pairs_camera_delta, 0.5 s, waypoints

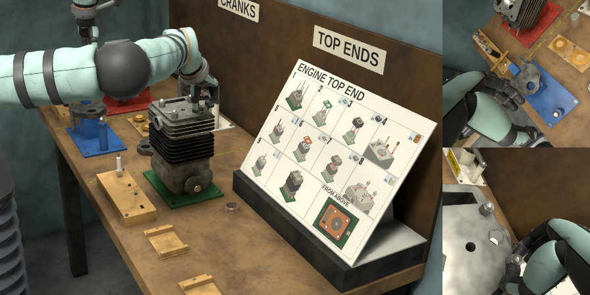R -37 -81 1272, -2 90 44, 63 -33 71, 4, tips 15 26 90, 16 49 91, 6 37 61. L -337 -235 1447, 17 98 6, 43 -2 -90, 32, tips 13 -16 105, 20 -61 105, 5 -62 105. Base. Camera 1477, 2 -90 -44

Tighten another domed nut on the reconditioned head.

R: position x=-2 y=+1 z=-2 rotation rx=-0.7 ry=+31.5 rz=+15.4 grip=-4 thumb thumb_x=+3 thumb_y=+20 thumb_z=-10 index index_x=+4 index_y=-18 index_z=-12 middle middle_x=+0 middle_y=+0 middle_z=-6 | L: position x=+0 y=+0 z=+0 rotation rx=+0.0 ry=+0.0 rz=+0.0 grip=+1 thumb thumb_x=+0 thumb_y=+0 thumb_z=+0 index index_x=+0 index_y=+0 index_z=+0 middle middle_x=+0 middle_y=+0 middle_z=+0 | base forward=+0 left=+0 turn_left=+0.0
